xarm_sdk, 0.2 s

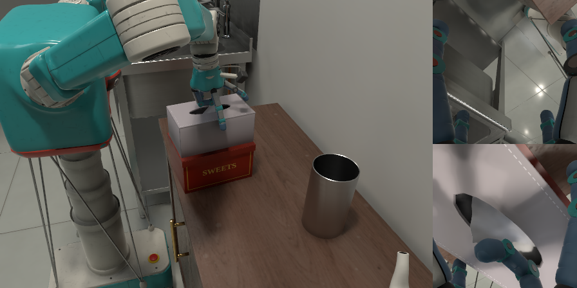R 378 -238 190, 8 0 -100, -99 -12 -8, 66, tips 0 -97 106, 77 0 121, 0 -17 79, -79 0 121. L 352 192 247, 0 0 -100, 0 -100 0, 126, tips 0 73 123, 73 0 123, 0 -73 123, -73 0 123. Camera 192 -976 613, 22 80 -56, 96 -26 0
right.set_servo_cartesian([377.6, -238.2, 189.5, -175.3, -0.6, -83.2])
right.set_gripper_position(446)
right.move_thumb(0.0, -96.8, 106.2)
right.move_index(77.0, 0.0, 121.1)
right.move_middle(0.0, -17.2, 79.2)
right.move_ring(-78.8, 0.0, 120.6)
left.set_servo_cartesian([352.0, 191.9, 247.0, -180.0, 0.1, 0.1])
left.set_gripper_position(850)
left.move_thumb(0.0, 72.7, 123.1)
left.move_index(72.8, 0.0, 123.1)
left.move_middle(0.0, -72.8, 123.1)
left.move_ring(-72.8, 0.0, 123.1)

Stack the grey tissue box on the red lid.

right.set_gripper_position(445)
right.move_thumb(0.0, -97.8, 105.1)
right.move_index(78.7, 0.0, 120.2)
right.move_middle(0.0, -16.9, 79.4)
right.move_ring(-79.4, 0.0, 120.4)
left.set_servo_cartesian([351.8, 191.9, 247.1, -180.0, 0.1, 0.1])
